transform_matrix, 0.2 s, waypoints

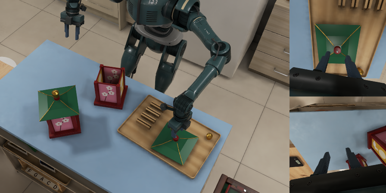R 386 -261 207, 33 9 -94, -25 97 0, 46. L 529 464 113, 0 0 -100, -99 17 0, 43. Base. Camera 1278 724 1355, -53 -31 -79, -54 84 3
right matrix: -0.910 -0.245 0.334 0.386 -0.230 0.970 0.086 -0.261 -0.345 0.001 -0.939 0.207; gripper: 0.046
left matrix: -0.170 -0.985 0.004 0.529 -0.985 0.170 -0.001 0.464 0.000 -0.004 -1.000 0.113; gripper: 0.043
base: 0.000 0.000 0.000

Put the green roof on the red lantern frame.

right matrix: -0.910 -0.245 0.334 0.386 -0.230 0.969 0.086 -0.261 -0.345 0.001 -0.939 0.207
left matrix: -0.170 -0.985 0.004 0.530 -0.985 0.170 -0.001 0.463 0.000 -0.004 -1.000 0.106
